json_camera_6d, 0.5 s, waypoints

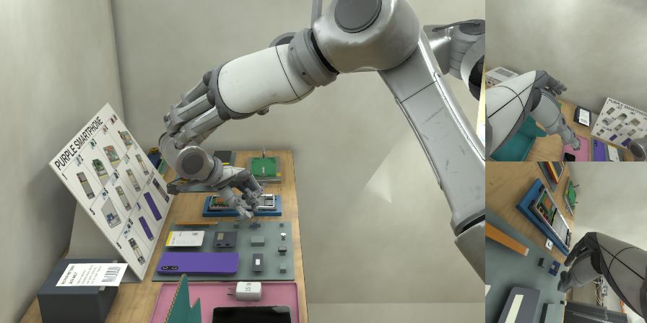R 27 124 1374, 58 81 10, 38 -38 84, 4, tips 17 36 122, 19 66 124, 6 47 80, -10 43 71. L -30 -63 748, -31 33 89, 88 -24 40, 104, tips 9 10 133, 25 -112 135, 7 -113 135, -11 -113 131. Base. Camera 653, -4 -93 -36
{"right": {"position": [0.027, 0.124, 1.374], "rotation": [-0.721, 0.451, 0.527, 0.382, -0.375, 0.844], "gripper": 0.004, "thumb": [0.017, 0.036, 0.122], "index": [0.019, 0.066, 0.124], "middle": [0.006, 0.047, 0.080], "ring": [-0.010, 0.043, 0.071]}, "left": {"position": [-0.030, -0.063, 0.748], "rotation": [-0.350, -0.910, 0.220, 0.885, -0.244, 0.397], "gripper": 0.104, "thumb": [0.009, 0.010, 0.133], "index": [0.025, -0.112, 0.135], "middle": [0.007, -0.113, 0.135], "ring": [-0.011, -0.113, 0.131]}, "base": [0.000, 0.000, 0.000]}

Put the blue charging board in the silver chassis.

{"right": {"position": [0.019, 0.145, 1.387], "rotation": [-0.723, 0.451, 0.524, 0.378, -0.376, 0.846], "gripper": 0.004, "thumb": [0.017, 0.037, 0.122], "index": [0.019, 0.065, 0.124], "middle": [0.006, 0.047, 0.081], "ring": [-0.011, 0.043, 0.071]}, "left": {"position": [-0.030, -0.063, 0.748], "rotation": [-0.349, -0.911, 0.221, 0.885, -0.243, 0.398], "gripper": 0.104, "thumb": [0.009, 0.010, 0.133], "index": [0.025, -0.112, 0.135], "middle": [0.007, -0.113, 0.135], "ring": [-0.011, -0.113, 0.131]}, "base": [0.000, 0.000, 0.001]}
